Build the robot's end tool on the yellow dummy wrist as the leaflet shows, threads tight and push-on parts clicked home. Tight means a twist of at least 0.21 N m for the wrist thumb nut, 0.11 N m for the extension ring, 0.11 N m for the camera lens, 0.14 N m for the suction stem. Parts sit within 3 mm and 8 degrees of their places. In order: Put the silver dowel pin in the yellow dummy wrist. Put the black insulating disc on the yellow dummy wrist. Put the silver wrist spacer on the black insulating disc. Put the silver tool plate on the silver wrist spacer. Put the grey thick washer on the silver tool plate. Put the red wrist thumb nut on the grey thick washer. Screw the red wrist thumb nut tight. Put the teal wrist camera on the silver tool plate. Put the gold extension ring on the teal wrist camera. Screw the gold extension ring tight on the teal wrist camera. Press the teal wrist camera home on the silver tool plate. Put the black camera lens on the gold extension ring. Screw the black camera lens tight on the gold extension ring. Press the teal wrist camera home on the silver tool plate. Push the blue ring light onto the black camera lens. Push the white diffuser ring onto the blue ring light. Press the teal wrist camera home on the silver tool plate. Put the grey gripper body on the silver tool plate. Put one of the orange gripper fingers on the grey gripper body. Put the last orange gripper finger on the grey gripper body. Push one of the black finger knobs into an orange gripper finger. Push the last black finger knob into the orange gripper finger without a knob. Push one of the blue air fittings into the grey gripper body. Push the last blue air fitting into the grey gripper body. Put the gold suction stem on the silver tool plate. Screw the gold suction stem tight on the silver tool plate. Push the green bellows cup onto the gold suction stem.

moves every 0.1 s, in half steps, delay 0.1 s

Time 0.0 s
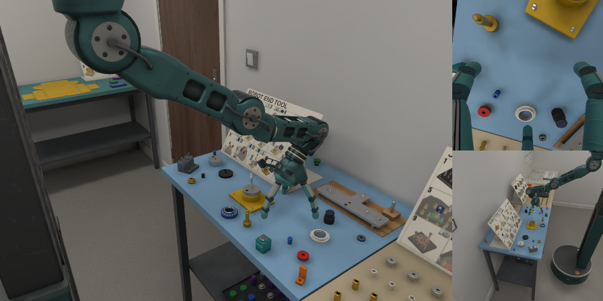C526 R546652466500600500588500548148t500416653i573542653m427542653e510570442

hold
R516498498502492493500t500506500i495497500m505497500
R542496495508480483500t500512500i490494500m510494500
R564490486511464477500t500511500i490494500m510494500
R577480470510450473500t500509500i491495500m509495500
R574470452502438477500t500506500i491495500m509495500
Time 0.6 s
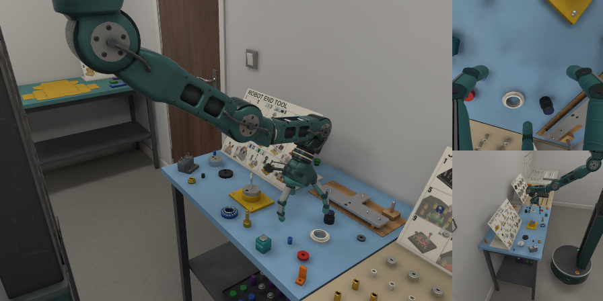C526 R561649462516598510567482572122t500430653i560535653m440535653e508575438

R564462434492432484500t500505500i491495500m509495500
R546456420485434491500t500505500i491495500m509495500
R529454412479436499500t500507500i491495500m509495500
R516452407479442507500t500508500i490494500m510494500
R503450404481448513500t500508500i490494500m510494500
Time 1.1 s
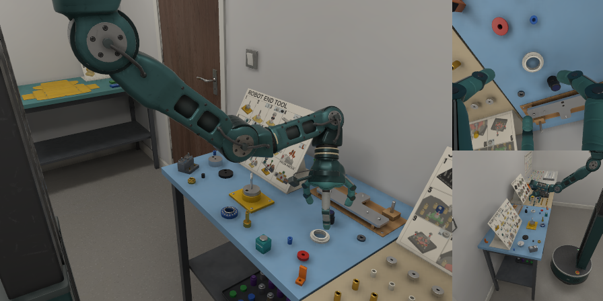C526 R571638442513599506519491598097t500439653i547527653m453527653e506582429

R496452404484448517500t500508500i490494500m510494500
R497452406488446518500t500508500i490494500m510494500
R510452409493442514500t500508500i489494500m511494500
R529454412496436507500t500509500i489494500m511494500
R540454413498430500500t500512500i489494500m511494500
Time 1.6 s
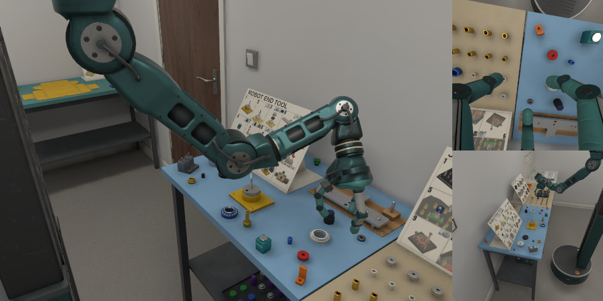C526 R573625416500600500467499594064t500452653i532518653m468518653e506586418

R544454414500430500500t500512500i490494500m510494500
R541456419500434498500t500513499i495497499m505497499
R538460429500442498500t500513499i496498499m504498499
R530468441498452499500t500504499i494497498m506497498
R524474455498462499500t500511496i482489492m518489492
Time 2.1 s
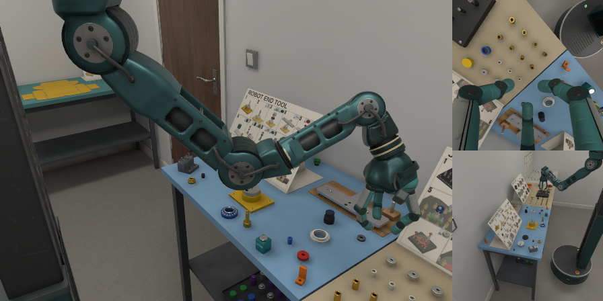C526 R584613394500600500419500559034t500470652i520512651m480512651e509584405

R514484474500476500500t500503500i500500501m500500501
R506492490500490500500i505503502m495503502
Rt500497502i506504503m494504503
Rt500501501i504502501m496502501
R500502500
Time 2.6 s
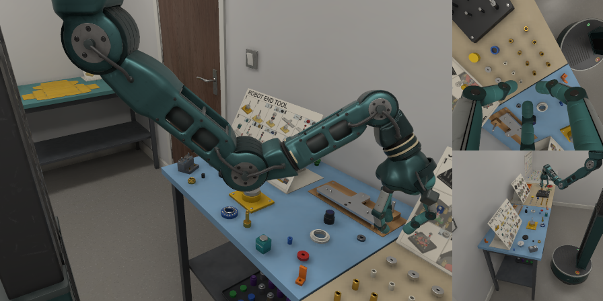C526 R585612392500600500415500552032t500473652i520511652m480511652e511582403

hold
B499500501
B493500510
B483500526
R494496501 B471499544
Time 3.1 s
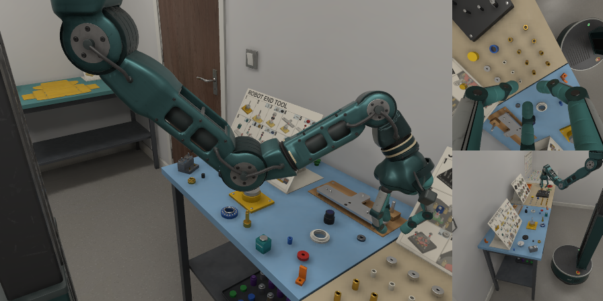C526 R583613396499600500413500549033t500475652i521512652m479512652e507582404

B462498557
R490494501 B457497564
B455497566
B457497563
B462498555
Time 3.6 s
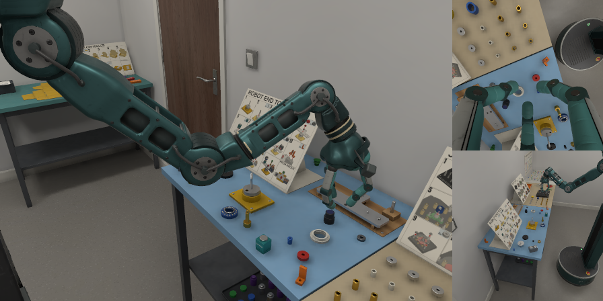C526 R559611418500600500404500528033t500475652i521512652m479512652e485582408

B470499543
R504502501 B480499528
R504502501 B493500513
R504504501 B506500510
R507504502 B520500520
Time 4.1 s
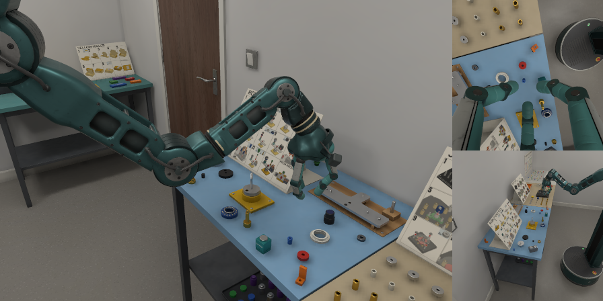C526 R549611425501600500402501518033t500475652i521512652m479512652e476582409

R506504507 B534501536
R505504511 B546502550
B554503559
B559503563
R497500505 B561503564
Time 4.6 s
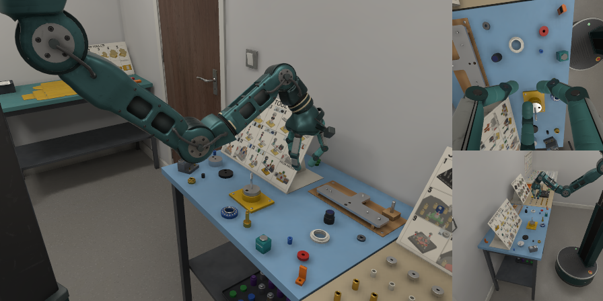C526 R552612472500600500400500500033t500475652i521512652m479512652e483582442

B558503562
B552503556
B544502547
B532501533
R498496492 B517501518
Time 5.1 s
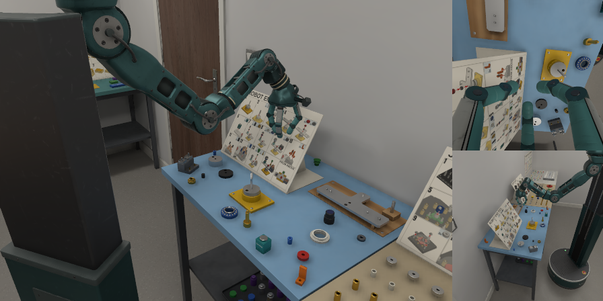C526 R545613522500600499402500480033t500475652i521512652m479512652e483582477

B507500504
R500494485 B506500489
B512500475
R504502501 B520500463
B527499452
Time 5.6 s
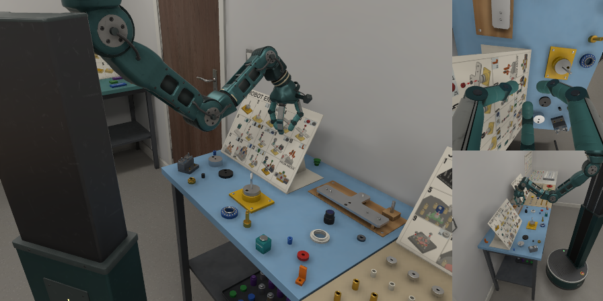C526 R554611517500600500401500487033t500475652i521512652m479512652e488582480

R506506509 B532499442
B536498435
B540498429
B542497425
B544497423
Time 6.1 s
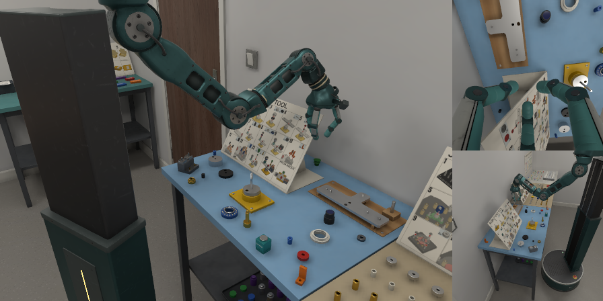C526 R582612504500600500401500510033t500475652i521512652m479512652e510582482

R502502501 B543497424
B541497428
B538498433
B534498441
R497498497 B529498448
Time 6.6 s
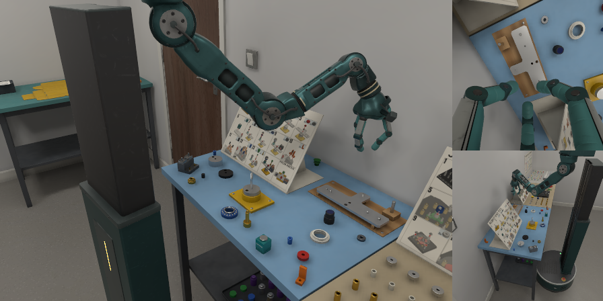C526 R611612479500600499408500538033t500475652i521512652m479512652e533582479

B523499459
B516499473
R497498503 B509500485
R495498503
hold
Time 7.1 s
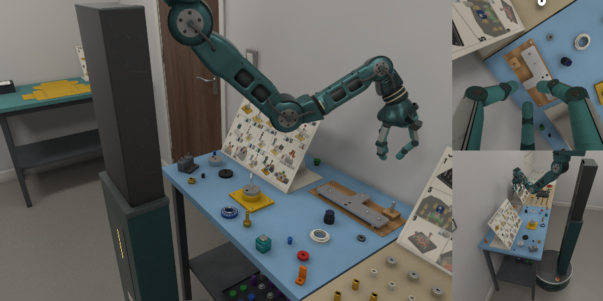C526 R616612472500600500411500545033t500475652i521512652m479512652e541582476

hold
R500498500
hold
hold
hold
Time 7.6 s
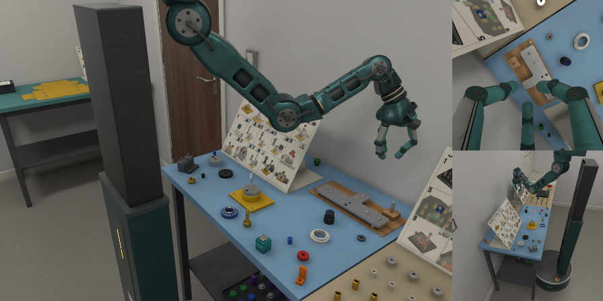C526 R616612472500600500410500545033t500475652i521512652m479512652e541582476

hold
hold
R500502500
R500516500e500516500
R500532500e500534500
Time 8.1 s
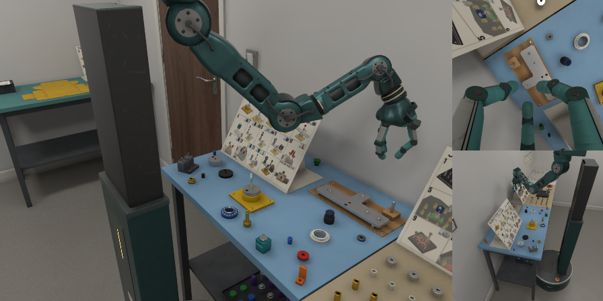C526 R616613472500600500411500545033t500475652i521512652m479512652e541584476

R500546500e500544500
R500552500e498546500
R500552500e498546500
R500544500e500544500
R500540500e500542500
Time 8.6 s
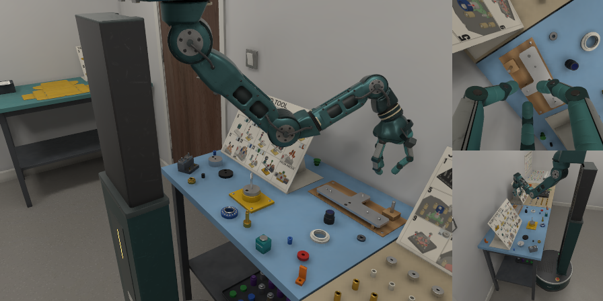C526 R616626472500600500411500545033t500475652i521512652m479512652e540596476

R500532500e502538500
R500518500e504528501
hold
hold
hold
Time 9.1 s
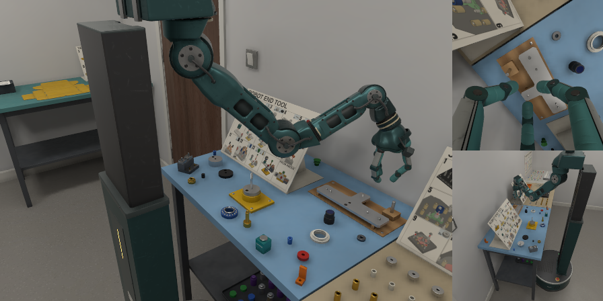C526 R616631472500600500410500545033t500475652i521512652m479512652e541602476

hold
R502506501
R513518503
R528532505
R539548507
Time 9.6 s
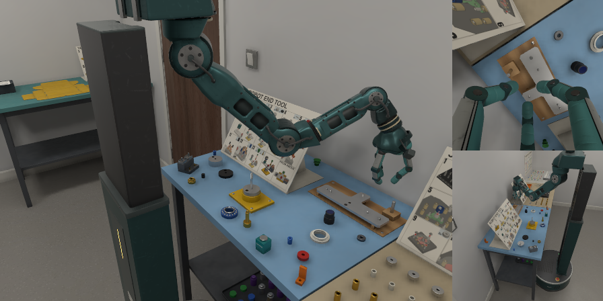C526 R620636473500600500411500545033t500475652i521512652m479512652e542600477

R543556508
R539556509
R533552506
R522546505
R513534503
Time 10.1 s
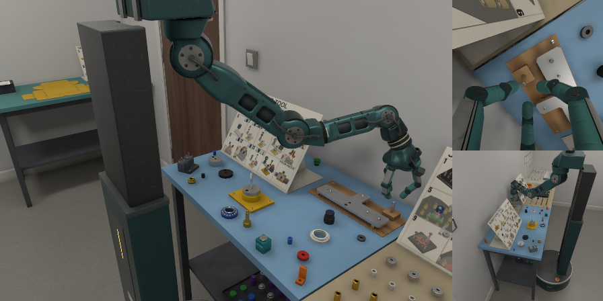C526 R629650474499600499410499545033t500475652i521512652m479512652e547594477

R504520501
R502506501
hold
hold
R499518504502500500500
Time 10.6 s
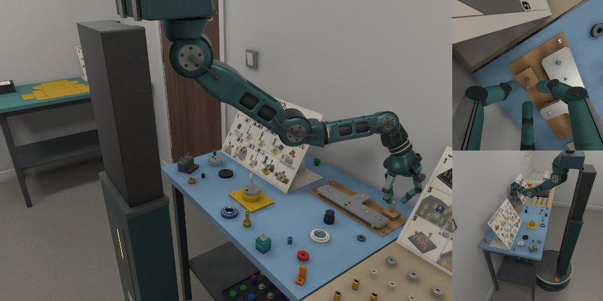C526 R629652475500600500411500545033t500475652i521512652m479512652e548594478

R501534510
R500538508
R501530504500498500500
R500518500
hold
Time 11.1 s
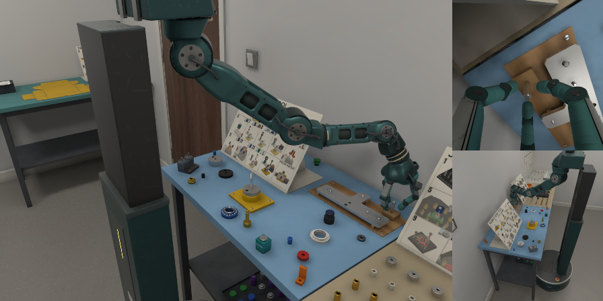C526 R629659476500600500410499544033t500475652i521512652m479512652e548593478

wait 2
Rt500503500i498499500m502499500
Rt500505500i496498500m504498500
Rt500505500
Rt500505500i496498500m504498500
Rt500505500i496498500m504498500
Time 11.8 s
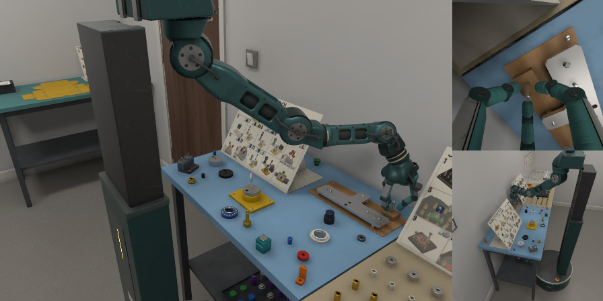C526 R629659476500600500410500544023t500481652i518510652m482510652e548593478

Rt500505500i496498500m504498500
Rt500505500i496498500m504498500
Rt500505500i496498500m504498500
Rt500505500i496498500m504498500
Rt500501500i496498500m504498500
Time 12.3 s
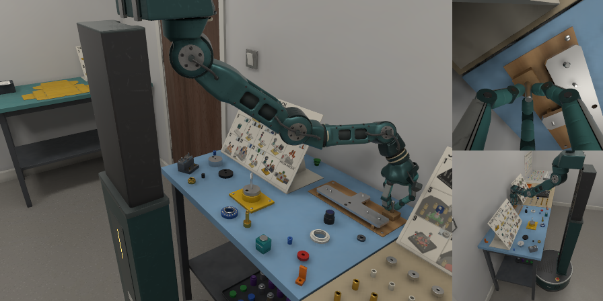C526 R629659476500600500410500544012t500487653i513508653m487507652e548593478

Rt500499500i500500499m504498500
Ri500500499m504498500
Rm504497500
Rm505497500
Rt500504498i497498498m503498498
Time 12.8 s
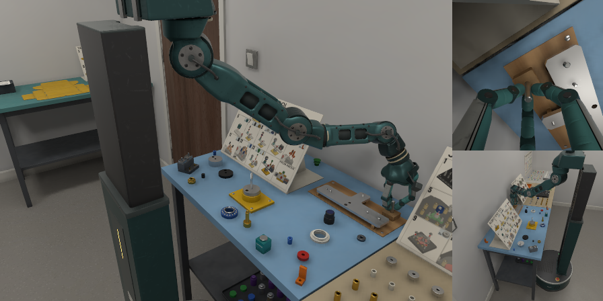C526 R629659476500600500410500544008t500486653i513508652m493504653e548593478

Rt500510495i489494494m509495493
Rt500515492i483490489m515491488
Ri483490490
hold
Rt500513493m512493491
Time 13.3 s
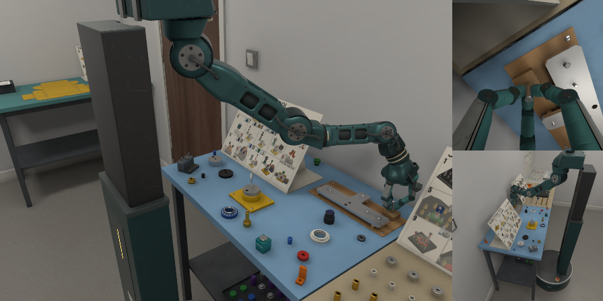C526 R629659476500600500410500544002t500489652i511507651m497502650e548593478

Rt500510495i487493493m508495495
hold
hold
R500482500m509495494
R500464500
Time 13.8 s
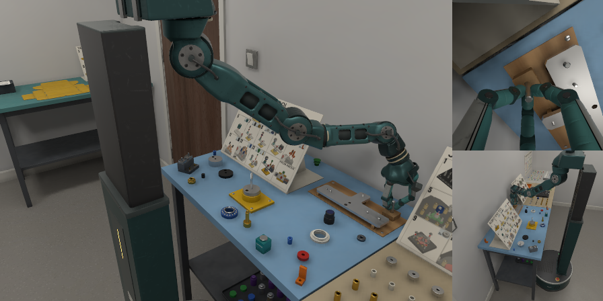C526 R629658476500600500410500544002t500489652i512507651m496502650e548593478

R500452500
R498446500
R500450502
R500462502
R500478500t500511494i486492491
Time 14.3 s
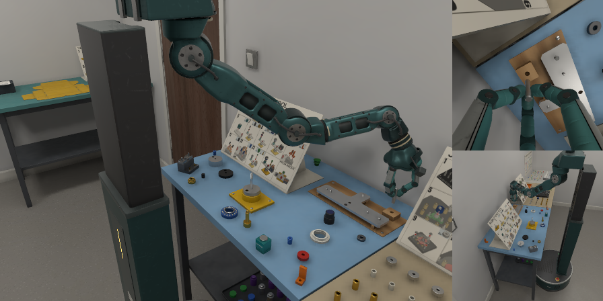C526 R629645476500600500410500544002t500489652i511507651m496502650e548594478

hold
hold
Rt500512494
R500498500i485491491m510495494
R500492500e500490500
R500478500t500513493i484491490m510495493e500478500
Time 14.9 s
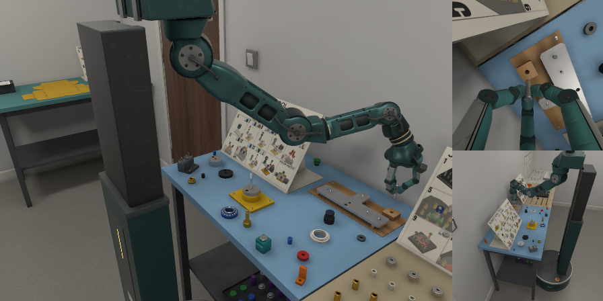C526 R629644476500600500410500544002t500489652i511507651m496502650e548593478

R500464500m511494493e500466500
R500452500m510495493e500460500
R500448500m510495493e500458500
R500454500e500460500
R500464500e500462500
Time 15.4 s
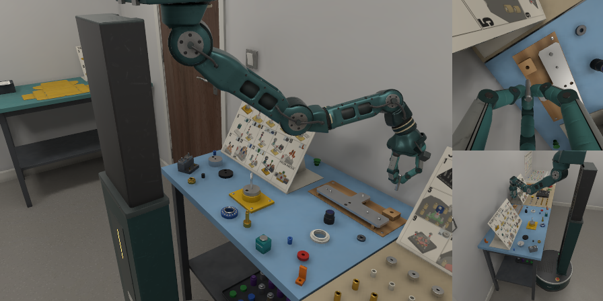C526 R629632476500600500410500544002t500489652i511507651m497502650e548582478

R500466500e498462500
R500462500e498460500
R500458500e500460500
R498462500e500462500
R498462500i484490490m509495494e498462500
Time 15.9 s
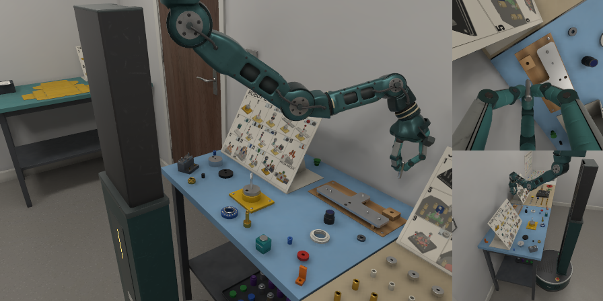C526 R629622476500600500410500544002t500489652i511507651m497502650e548572478

R500468500e498460500
R500478500e500468500
R500492500
hold
hold
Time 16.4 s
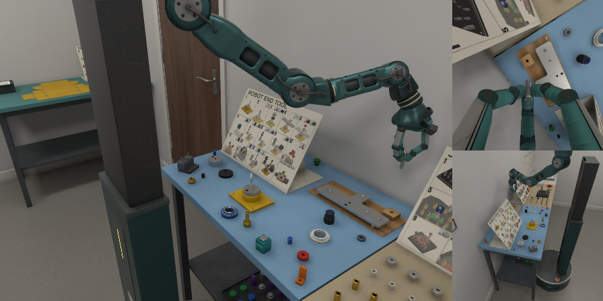C526 R629617476500600500410499544002t500489652i511506651m497502650e548566478

hold
hold
Rt500514493m509496495 B496500500
B485500500
B469500500
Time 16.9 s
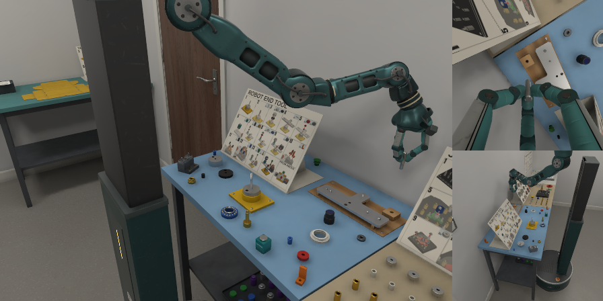C526 R628618475499600500410499544002t500489652i511507651m496502650e546566476

Ri483490489m509496494 B458500502
Rt500514492i483489489m510496494 B455500502
B461500502
Ri482489488m510495494 B476500501
Rt500515492i481489488m511495494
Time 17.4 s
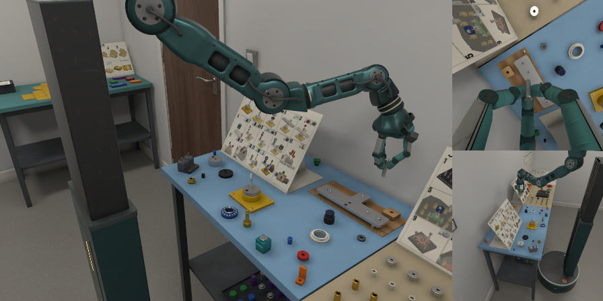C526 R608615462501600501410500544002t500489652i511507651m497502650e529566466

Rm510495494
Rm510495494
Rm510495493
Rm510496493
Rm510496493
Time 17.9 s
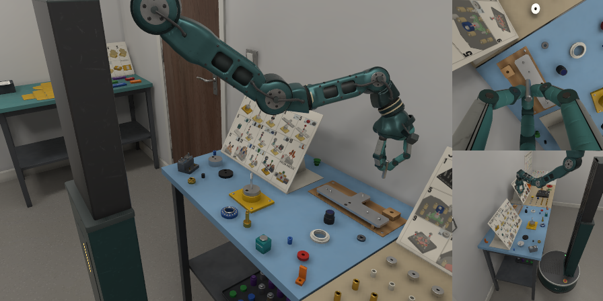C526 R611617464499600500410499544001t500489652i511507651m497502650e530566466

Rm510496494
Rm510496494
Rm510496494
Rm510496494
R490496501500510500500i481488487m510496494
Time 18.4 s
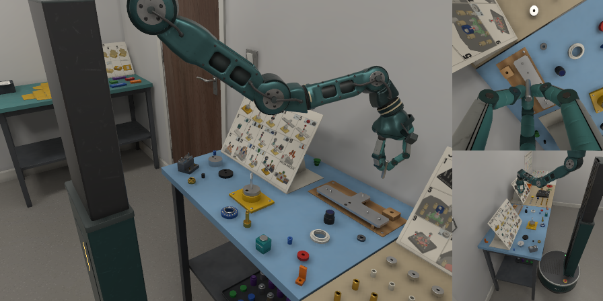C526 R611617464499600500410499544002t500489652i511507651m497502650e529566466

R472488505500528500500m510496494
R458486513500548500500m510496494
R450484521500564500500t501516491i480488487m511496494
R443484527499574502500i480488486m511496494
R440482525499576502500i480488486m511496494
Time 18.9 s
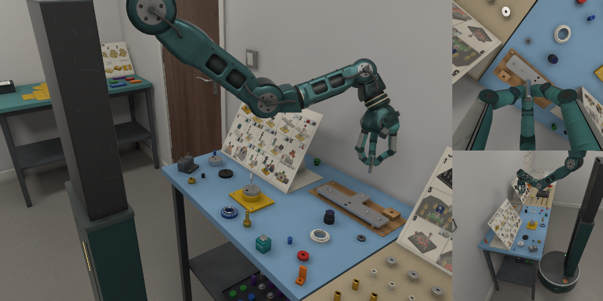C526 R600614468500600501440499580001t500489652i511506651m497502651e525570471

R442480523498576500500i480488486m511496494
R450478521499576496500i480488486m510496494
R476474520502570485500i480488486m510496494
R519468518503560464500i480488486m510496494
R548464517508552449500t501516491i480488486m510496494
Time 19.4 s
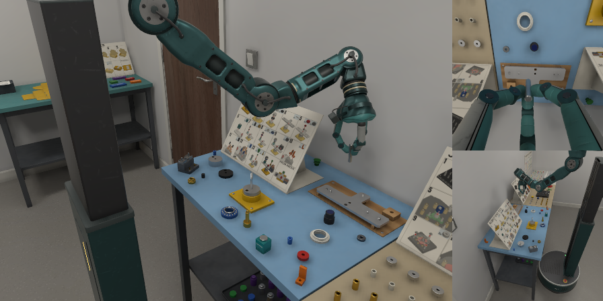C526 R593607473515599499501501600001t500489652i511506651m497502651e523571476

R553462515515548445500t501516491i480488486m510496494
R550462516524548447500t501516491i480488486m510497494
R543462522533546450500t501516491i480488486m510497494
R536466528542544454500t501516491i480488486m510497494
R530470536549542459500t501516491i480488486m510497494
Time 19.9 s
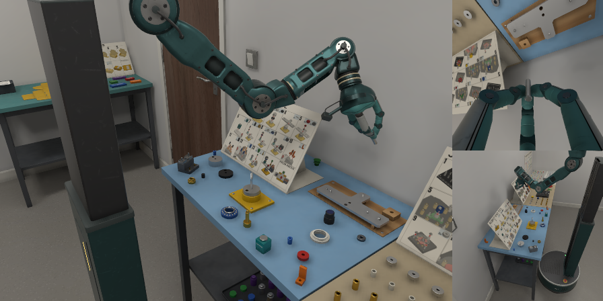C526 R607597479560580504538467586001t500490652i511506651m497502651e521573476

R522474544556540467500t501516491i480488486m510497494
R515478552562538476500t501516491i480488486m510497494
R508480556564536484500i480488486m510497494
R498482558566536491500t501516490i480488486m510497494
R491484560568534499500t501516490i480488486m510497494
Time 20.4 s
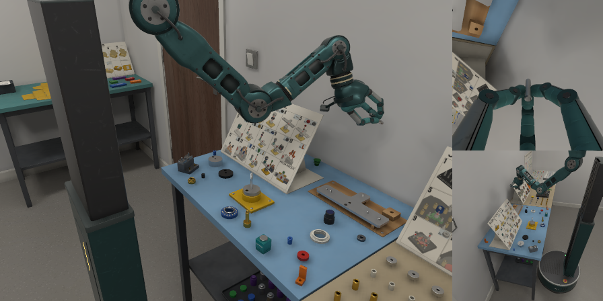C526 R611590494579559517550422536001t500489652i511506651m497502651e519576475

R482488560570532509500t501516490i480488486m510497494
R475490562568532518500t501516490i480488486m510497494
R466490560567530526500i480488486m510497494
R456492561564528533500t501516491i480488486m510497495
R445492559560526540500t501516491i480488486m510497495
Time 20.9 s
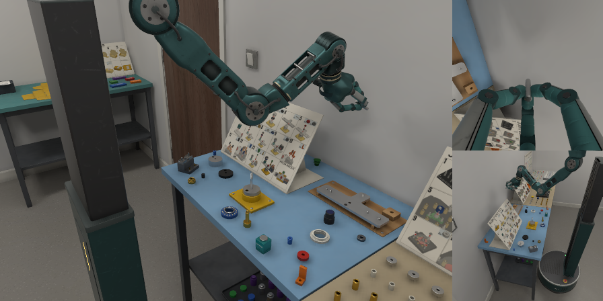C526 R601587512574560530567435464001t500489651i511506651m497502651e517577475

R434490558556522548500t501516491i480488486m510497495
R424486557553518555500t501517491i480488486m510497494
R416484550548514558500t501517490i480488486m510497494
R406480543541512562500t501517490i480488486m510497494
R399478534533508564500t501517490i480488486m510497494
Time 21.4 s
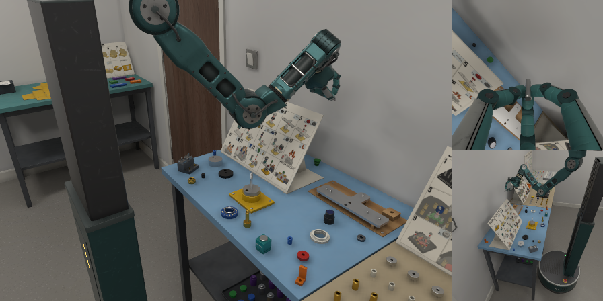C526 R577583527544575549577496436001t500490651i511506651m497502650e515579474

R394478523525506564500t501516491i480487486m509498495
R390478507517506560500t501516491i480488486m509498495
R389478493508508556500t501516491i480488486m509498495
R390486481499514552500t501516491i480487486m509498495
R391496470489524546500t501516491i480487486m509498495
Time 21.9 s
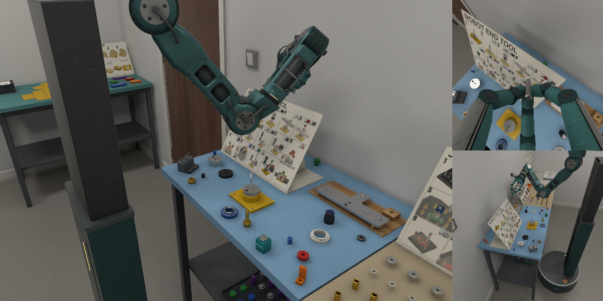C526 R550578527511583554563537431001t500490651i511506651m497501650e509584472

R404518463480536536500t501516491i480487486m509498495
R425552457473546523500t501516491i480487486m509498495
R444582452469548514500t501516491i480487486m509498495
R461596452467538508500t501516491i480487486m509498495
R467598453468526506500t501516491i480487486m509498495
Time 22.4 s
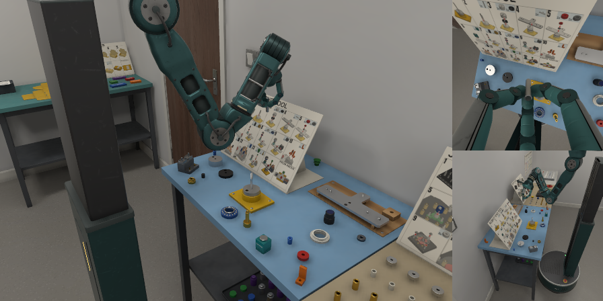C526 R530597513509596526522524405001t500490651i511506651m498501650e489594469

R467598453470514505500t501516491i480487486m509498495
R463596452471508509500t501516491i480487486m509498495
R459596453472502511500t501516491i480487486m509498495
R459596459476498512500t501516491i480487486m509498495
R463600470482498511500t501516491i480487486m509498495
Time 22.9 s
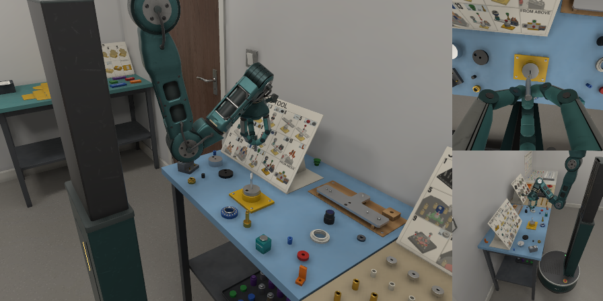C526 R519624500500600502517502401000t500490651i511506651m498501650e470599463

R473598482489500507500t501516491i480487486m509498495
R486596493497502503500t501516491i480487486m509498495
R496584499500502500500t501516491i480487486m509498495
R498568500t501516491i480487486m509499495
R500544502t501516490i480487485m509499495
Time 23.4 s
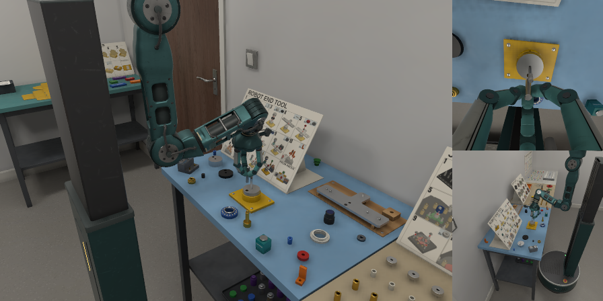C526 R516645499498600499516499401000t500490651i511506651m498501650e460599459

R500520500t501516490i480487485m509499495
Rt501516490i480487485m509499495
Rt501516491i480487486m509499496
Rt501514492i482488488m507499497
R500500500t501511494i485490490m503500498
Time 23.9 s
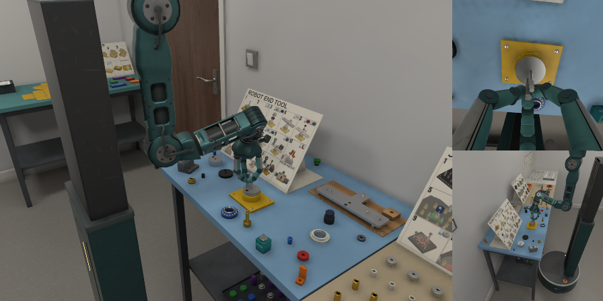C526 R516648499498600499516499401000t500490651i511506651m498501650e459599459

R500500498500502500500t501511494i485490491m503500498
Rt501511494i484489489m504500498
R499500496t501512494i483489489m504500498
R499502496501500498500t501512493i483489488m505500497
R500506498t501512493i483489488m505499497
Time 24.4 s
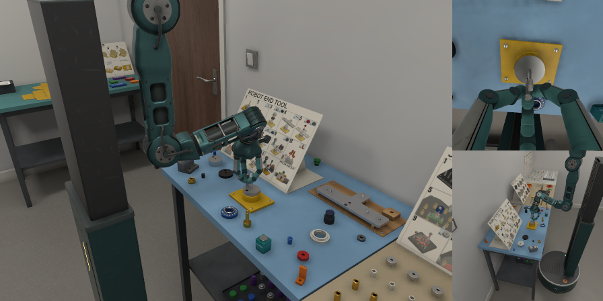C526 R516648498499600499515499401001t500490652i511506651m497502650e458599459

R500508500t501513493i482489488m505499498
R500510500t501513493i482488488m505499498
R500510500t501513492i482488487m506499497
R500510500t501514492i481488487m506499497
R500510500t501514492i481488487m506499497
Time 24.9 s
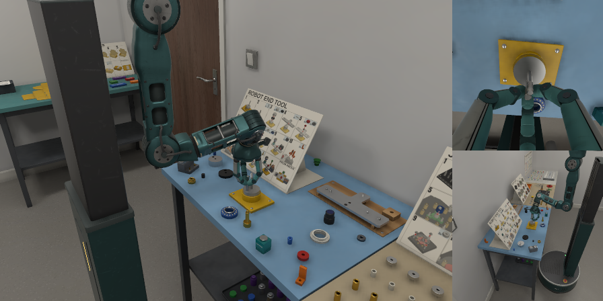C526 R516651498499600499515500401000t500490651i511506651m498501650e458599459

R500510500t501514492i481488487m506499497
R500508500t501514492i482488487m506499497
Rt501515492i481488487m507499497
Rt501516490i480487485m509498495
Rt501516490i480487485m509498495
Rt501516490i480487485m508499495
